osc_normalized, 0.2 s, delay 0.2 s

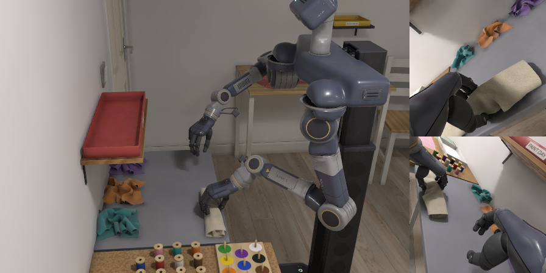R 389 -229 122, 12 12 -98, 69 70 17, 40, tips 14 19 124, 24 74 125, 6 74 125, -10 40 66, -22 39 60. L 367 25 22, 20 0 -98, -98 0 -20, 35, tips 15 -22 124, 21 -73 125, 4 -71 125, -13 -69 122, -27 -68 109. Base. Camera 508 1289 942, -8 -89 -44, -100 9 0

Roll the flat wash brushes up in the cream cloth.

[0.000, 0.000, 0.000, 0.000, 0.000, 0.000, 0.17, 0.000, 0.000, 0.000, 0.000, 0.000, 0.000, 0.000, 0.000, 0.000, 0.000, 0.000, 0.000, 0.000, 0.000, 0.000, -0.002, -0.004, 0.001, 0.003, 0.015, 0.000, 0.19, -0.005, 0.082, 0.013, 0.001, -0.056, 0.007, 0.000, -0.044, 0.006, 0.000, -0.050, 0.005, 0.000, -0.046, 0.000, 0.000, 0.000, 0.000]
